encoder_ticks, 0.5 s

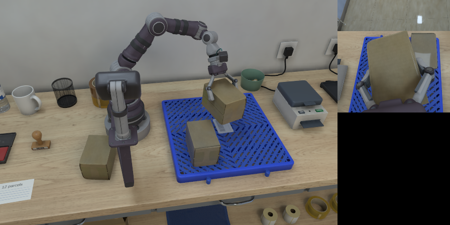R joints -10 33 -2 82 56 43 -147, 321 -110 205, 18 -60 -78, -95 -30 2, 84. Camera 32 -794 757, 12 75 -66, 99 -15 1
1936,2418,2024,2977,2683,2542,371,84

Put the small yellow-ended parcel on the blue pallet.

1970,2595,2072,2955,2505,2348,421,79
